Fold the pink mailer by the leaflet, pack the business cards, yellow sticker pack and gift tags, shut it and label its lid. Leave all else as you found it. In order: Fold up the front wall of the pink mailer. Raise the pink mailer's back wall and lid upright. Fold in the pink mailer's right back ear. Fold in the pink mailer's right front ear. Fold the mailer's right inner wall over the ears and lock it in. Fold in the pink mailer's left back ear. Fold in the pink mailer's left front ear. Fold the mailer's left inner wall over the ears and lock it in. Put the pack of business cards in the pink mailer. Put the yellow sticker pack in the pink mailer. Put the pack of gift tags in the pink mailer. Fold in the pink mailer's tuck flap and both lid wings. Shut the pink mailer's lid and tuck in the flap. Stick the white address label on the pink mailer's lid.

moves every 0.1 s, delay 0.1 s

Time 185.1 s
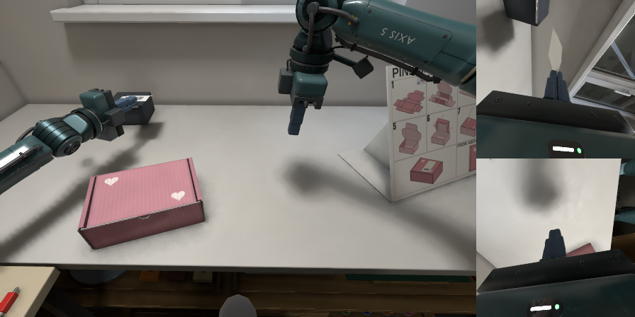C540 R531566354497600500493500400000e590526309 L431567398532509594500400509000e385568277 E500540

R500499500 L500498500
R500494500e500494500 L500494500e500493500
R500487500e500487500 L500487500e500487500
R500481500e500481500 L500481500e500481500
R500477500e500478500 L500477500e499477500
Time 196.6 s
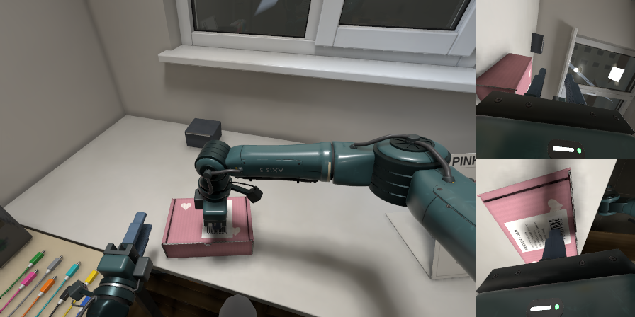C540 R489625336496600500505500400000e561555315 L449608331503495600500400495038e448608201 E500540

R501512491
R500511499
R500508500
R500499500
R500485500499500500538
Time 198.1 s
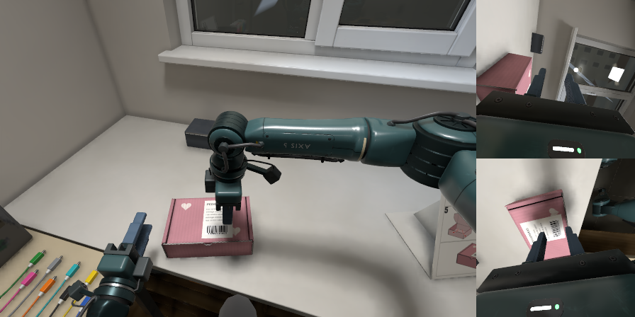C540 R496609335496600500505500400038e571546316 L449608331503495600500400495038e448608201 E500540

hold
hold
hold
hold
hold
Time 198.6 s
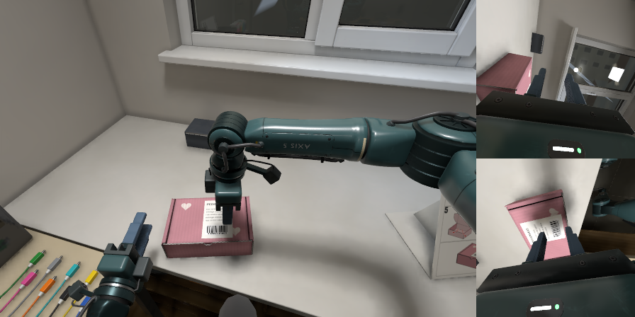C540 R496609335496600500505500400038e571546316 L449608331503495600500400495038e448608201 E500540

done
